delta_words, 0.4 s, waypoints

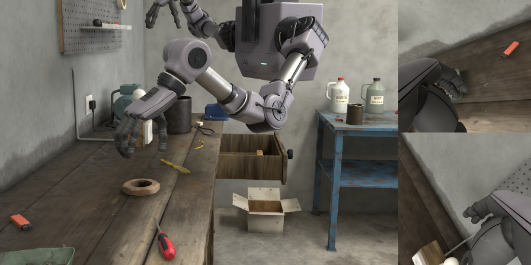R -135 -35 1831, 0 100 0, -90 0 -43, 96, tips 15 -12 123, 26 105 124, 5 106 125, -16 106 122, -40 102 103. L -120 240 955, -1 100 4, 90 -1 44, 70, tips 15 -4 124, 24 -89 126, 5 -90 125, -15 -89 122, -37 -91 108. Base. Camera 1327, 0 21 98, 100 -1 0

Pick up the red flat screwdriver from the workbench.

R right 0 L right 45 down 110 near 43 tipaway 8 cw 14 tipleft 8 close 14t500494500i500505500m500507500r500507500l501508501 B500500500
